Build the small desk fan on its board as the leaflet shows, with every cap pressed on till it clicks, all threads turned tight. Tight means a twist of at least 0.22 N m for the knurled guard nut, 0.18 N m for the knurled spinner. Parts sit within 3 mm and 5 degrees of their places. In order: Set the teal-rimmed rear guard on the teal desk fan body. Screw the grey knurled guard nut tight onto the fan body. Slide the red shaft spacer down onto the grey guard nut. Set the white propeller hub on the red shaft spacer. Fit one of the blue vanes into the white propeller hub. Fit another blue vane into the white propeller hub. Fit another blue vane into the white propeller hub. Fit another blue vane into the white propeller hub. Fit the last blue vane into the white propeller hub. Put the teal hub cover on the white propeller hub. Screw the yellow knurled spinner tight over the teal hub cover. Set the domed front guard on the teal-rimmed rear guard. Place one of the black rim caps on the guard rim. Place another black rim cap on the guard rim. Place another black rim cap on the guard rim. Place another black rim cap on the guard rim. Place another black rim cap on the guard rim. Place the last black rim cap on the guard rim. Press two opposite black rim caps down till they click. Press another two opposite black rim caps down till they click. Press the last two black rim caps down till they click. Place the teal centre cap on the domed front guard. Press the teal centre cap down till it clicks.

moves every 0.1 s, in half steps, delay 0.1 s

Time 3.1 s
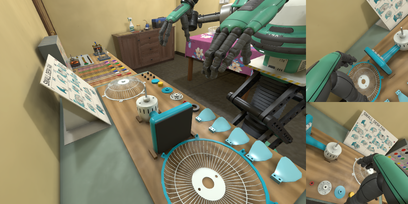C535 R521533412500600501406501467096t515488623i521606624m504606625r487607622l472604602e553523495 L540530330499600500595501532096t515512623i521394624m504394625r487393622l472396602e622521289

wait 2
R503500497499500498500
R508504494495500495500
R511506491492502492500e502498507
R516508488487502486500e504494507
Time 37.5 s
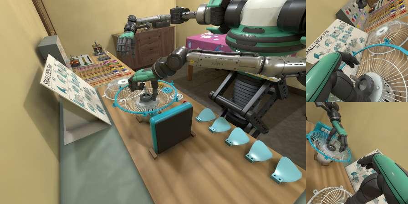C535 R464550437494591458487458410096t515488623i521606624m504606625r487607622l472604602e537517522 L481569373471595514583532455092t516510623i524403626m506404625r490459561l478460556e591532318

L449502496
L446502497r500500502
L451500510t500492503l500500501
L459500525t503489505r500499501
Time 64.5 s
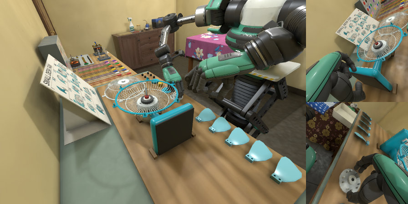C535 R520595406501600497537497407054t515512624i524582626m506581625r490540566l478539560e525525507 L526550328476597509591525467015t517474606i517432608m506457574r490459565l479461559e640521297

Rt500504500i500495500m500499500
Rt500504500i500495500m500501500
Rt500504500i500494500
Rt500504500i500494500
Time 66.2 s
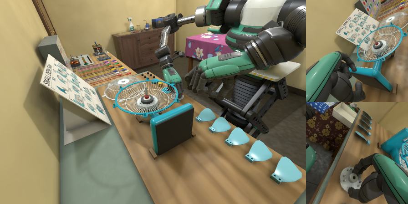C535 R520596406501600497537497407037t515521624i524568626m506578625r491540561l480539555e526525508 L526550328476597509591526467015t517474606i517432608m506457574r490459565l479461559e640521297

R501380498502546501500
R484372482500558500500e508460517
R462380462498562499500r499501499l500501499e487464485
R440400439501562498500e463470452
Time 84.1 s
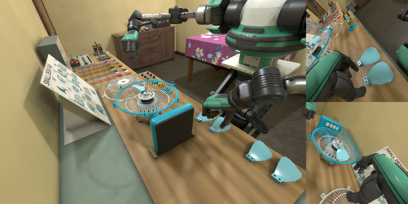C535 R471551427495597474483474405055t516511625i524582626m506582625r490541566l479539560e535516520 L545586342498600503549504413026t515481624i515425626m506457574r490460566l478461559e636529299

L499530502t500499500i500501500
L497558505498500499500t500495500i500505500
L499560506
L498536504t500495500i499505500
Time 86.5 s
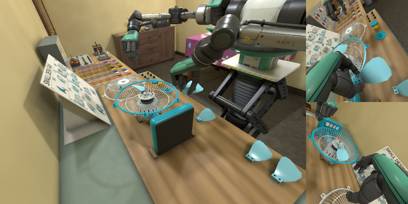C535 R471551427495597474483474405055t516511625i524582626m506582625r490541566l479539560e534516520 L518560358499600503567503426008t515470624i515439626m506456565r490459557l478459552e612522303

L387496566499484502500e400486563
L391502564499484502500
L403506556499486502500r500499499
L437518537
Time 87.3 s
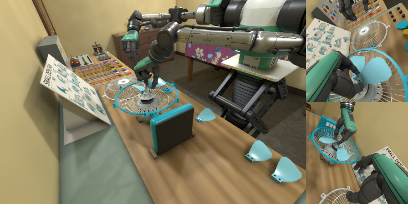C535 R471551427495597474483474405055t516511625i524582626m506582625r490541566l479539560e534516520 L489563375497600503577504436009t515470624i515439626m506455563r490457556l478458551e584521323

hold
hold
hold
L499502497501502498500
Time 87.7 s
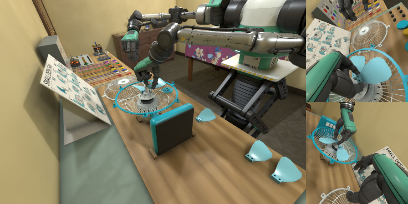C535 R471551427495597474483474405055t516511625i524582626m506582625r490541566l479539560e535516520 L489563375497600502577504436009t515470624i515439626m506455563r490457556l478458551e584521323

L496506498503504493500
L496510498504504491500
L497512501503502493500
L500512500
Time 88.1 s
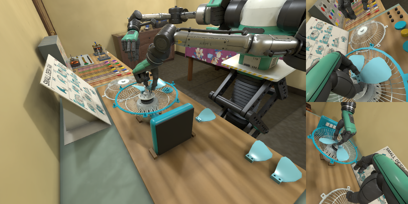C535 R471551427495597474483474405055t516511625i524582626m506582625r490541566l479539560e535516520 L488565375501600504576502435009t515470624i515439626m506455563r490457556l478458551e583522325

L500510500
L501510498
L500512500
L502512501
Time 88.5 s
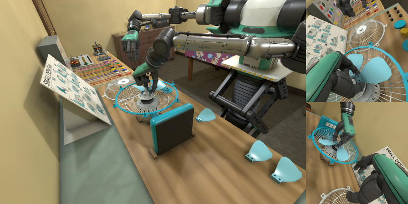C535 R471551427495597474483474405055t516511625i524582626m506582625r490541566l479539560e535516520 L488567375502600505576502435009t515470624i515439626m506455563r490457556l478458551e582523325

hold
hold
L496502503500480500500
L492502503500458500500t501488497e505478489
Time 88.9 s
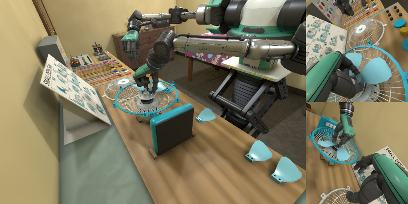C535 R471551427495597474483474405055t516511625i524582626m506582625r490541566l479539560e535516520 L489568375502600505576502435009t515470624i515439626m506455563r490457556l478458551e582524325

L488500503498438499500
L485502504498424499500
L481502502499416502500
L480500500499412502500
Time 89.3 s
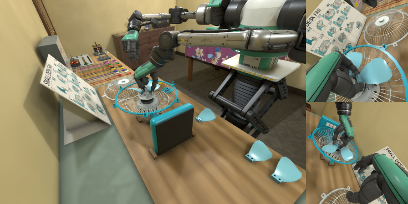C535 R471551427495597474483474405055t516511625i524582626m506582625r490541566l479539560e535516520 L486568376500600505597501476009t515471624i515439626m506455563r490457556l478458551e583518324

L482500496498414499500
L483502494498418499500e469482547
L486500493499428502500
L490500493499442502500
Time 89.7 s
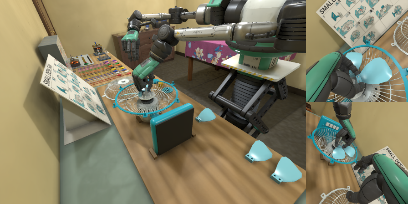C535 R471551427495597474483474405055t516511625i524582626m506582625r490541566l479539560e535516520 L482568376497600504594501534009t515471624i515439626m506455563r490457556l478458551e578514331

L495500496500466500500
hold
hold
hold
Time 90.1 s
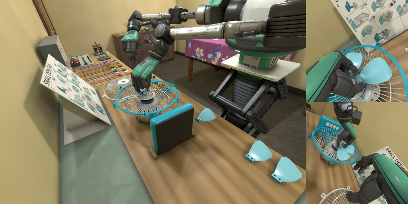C535 R471551427495597474483474405055t516511625i524582626m506582625r490541566l479539560e534516520 L481568375496600504585501553009t515471624i515439626m506455563r490457556l478458551e574514337

L501498498t500494499i501506498
Lt500501500i500501500
Li500499500
L500498500t500501500i500498500
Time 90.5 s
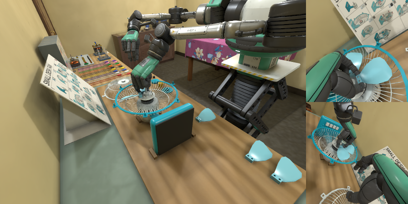C535 R471551427495597474483474405055t516511625i524582626m506582625r490541566l479539560e535516520 L481568375496600503585501552011t515473625i515438626m506455563r490457556l478458551e574514337

Lt500501500i500498500
Lt500503500i500497500
Lt500505500i500493500m500502503r500500503l500502503
L500494500t500502500i500496500m500502504
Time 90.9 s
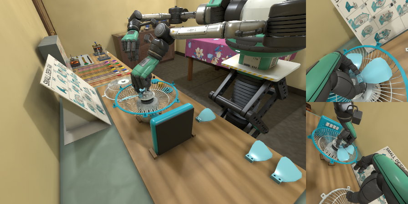C535 R471551427495597474483474405055t516511625i524582626m506582625r490541566l479539560e535516520 L481568375496600503585501553014t515474624i516436626m506455563r490457556l478458551e574513337

L502472501500504500500t500505500i500493500m500500503r500501503
L507448494498510499500t500506500i500493500m500500506r500503504l501501505
L530428474498526499500t500504500m500500506r500502504l501500504
L556426451500542500500t500502500m500500506e564466411
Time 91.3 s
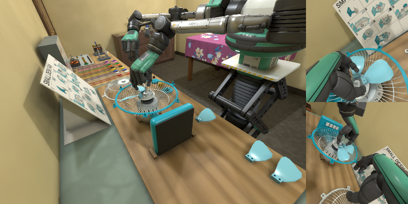C535 R471551427495597474483474405055t516511625i524582626m506582625r490541566l479539560e535516520 L482561374497600503588502548024t515481625i516426626m506457569r490460561l478461556e575511336

L580448427500548500500r500500502l500500502e592478388
L595476416500548500500r500500502l500501502e606496391
L601500412500544500500m500500501r500500502l500500501e615514401
L601508412500542500500r500500502l501500501e624520415
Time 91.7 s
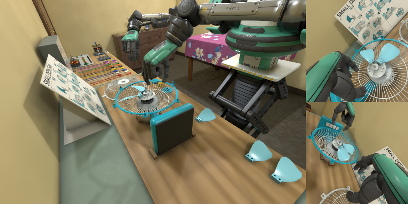C535 R471551426495597474483474405055t516511625i524582626m506582625r490541566l479539560e535516520 L498552360497600503598503517026t515482624i516425626m506456574r490460564l478461559e591507316

L600516414501540498500e624520432
L600516414501540498500
L602516413499540497500
L603518411498540499500
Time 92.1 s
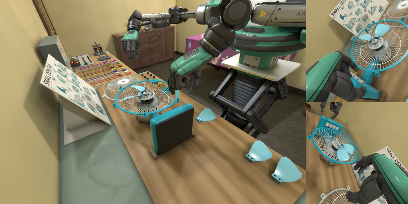C535 R471551427495597474483474405055t516511625i524582626m506582625r490541566l479539560e535516520 L519554342497600503599503489026t515482624i516425626m506457574r490460566l479461559e617511301

L601516412500540500500
L600516414501538498500
L601518412501538498500
L601518412500540500500
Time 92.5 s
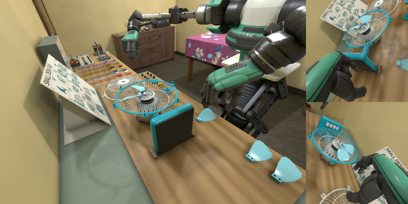C535 R471551427495597474483474405055t516511625i524582626m506582625r490541566l479539560e535516520 L539558324498600502593503463026t515482624i516425626m506457574r490460566l479461559e642515297

L599522412500540500500
L597530415501542498500
L593546420501546498500
L585564427500548500500
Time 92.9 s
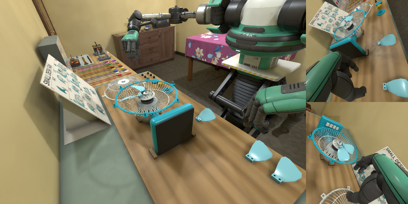C535 R471551427495597474483474405055t516511625i524582626m506582625r490541566l479539560e535516520 L559563306498600502578503438026t515482624i516425626m506457574r490460566l479461559e658516300

L567588441500548500500
L548598459500544500500
L525584479500532500500
L511556492500520500500
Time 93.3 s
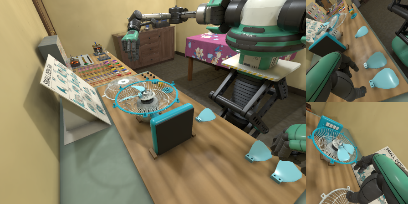C535 R471551427495597474483474405055t516511625i524582626m506582625r490541566l479539560e535516520 L571580296498600503555503416026t515482624i516425626m506457574r490460566l479461559e660519300

L503528499500510500500
hold
hold
hold
L498530504t500496500i500505500e488500497
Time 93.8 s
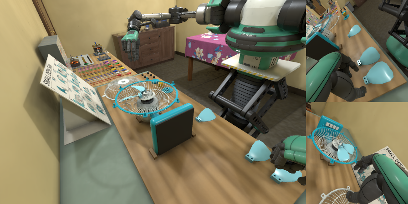C535 R471551427495597474483474405055t516511625i524582626m506582625r490541566l479539560e535516520 L572586295498600503549504413026t515482624i516425626m506457574r490460566l479461559e657521300

L495558506t500495500i500506500
L495558506t500495500i500506500
L501538503t500495500i500507500
L502516501t500496500i500506500
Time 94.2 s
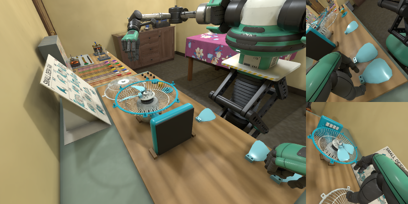C535 R471551427495597474483474405055t516511625i524582626m506582625r490541566l479539560e535516520 L571594296498600503549504413019t515477625i516430626m506457574r490460566l479461559e654522299

Lt500495500i500507500
Lt500495500i500507500
Lt499495500i500507500
Lt500498499i500504498
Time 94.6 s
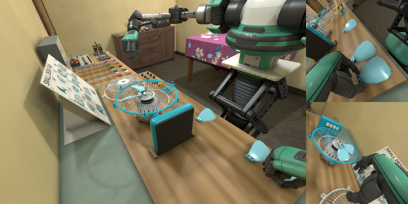C535 R471551427495597474483474405055t516511625i524582626m506582625r490541566l479539560e535516520 L571596296498600503549504413011t515473625i516437626m506457574r490460566l479461559e654522299

Lt500493498i501508497m500500498r500500499l500500499
Lt501487496i502512495m500500497r500500497l500500497
L500500500t501485496i502512496m500500497
L500496500i502513496m500500497r500500497l501500497
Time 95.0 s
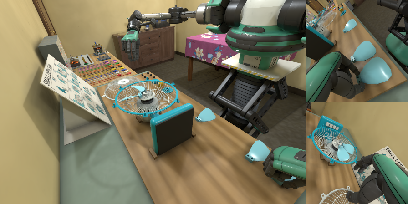C535 R471551427495597474483474405055t516511625i524582626m506582625r490541566l479539560e535516520 L571596296498600503549504413010t515472624i515440625m506456573r490460565l479461559e654522299

L499470502m500500497r500500497
L496440503500498500500t502486496m500500497l501499498
L489406508500494500500m500500497r500500497l500500498
L481384517501490498500
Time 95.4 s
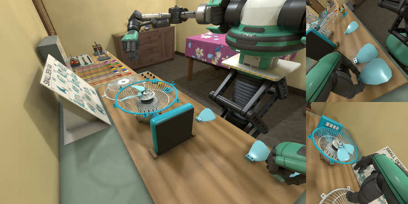C535 R471551426495597474483474405055t516511625i524582626m506582625r490541566l479539560e535516520 L571593296498600503550504413009t515472624i515440626m506456570r490460561l479461555e656521299

L464380534500488500500m500500497r500499497l500500498
L448394549500488500500
L429416566500490500500t501487497m500500497l500499498e460486490
L415436577501490498500
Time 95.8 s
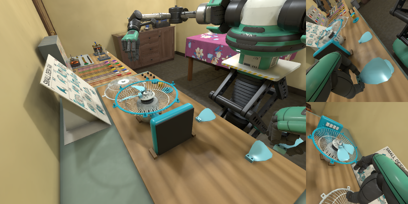C535 R471551427495597474483474405055t516511625i524582626m506582625r490541566l479539560e535516520 L564568303498600502556503417009t515471624i515439626m506456566r490460558l479460553e656517299

L409458586500490500500m500499498r499499499l500499499
L407472589500490500500
L407478591500490500500e415492498
L405480590499490502500m500500499r500498499l500499499e408488503
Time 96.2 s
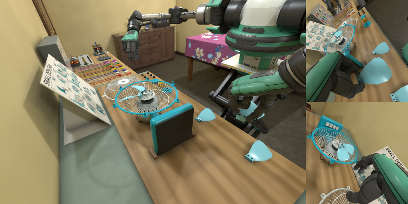C535 R471551427495597474483474405055t516511625i524582626m506582625r490541566l479539560e535516520 L549558317499600502561503421009t515471624i515440626m507455564r490459557l478459551e642516297

L405482590501490503500e405488510
L404484592501490503500e401488518
L404482592499490502500e400484526
L405484590500492500500e400482535
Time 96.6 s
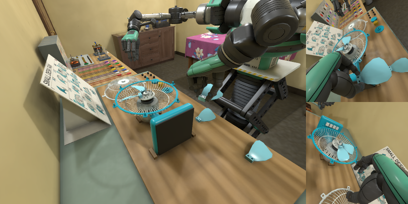C535 R471551427495597474483474405055t516511625i524582626m506582625r490541566l479539560e535516520 L527554338498600502567503426009t515471624i515440626m507455563r490457556l478458550e623513299

L405482590501492503500
L405486590501490503500
L404496592499488502500
L406508588499488502500e408490569
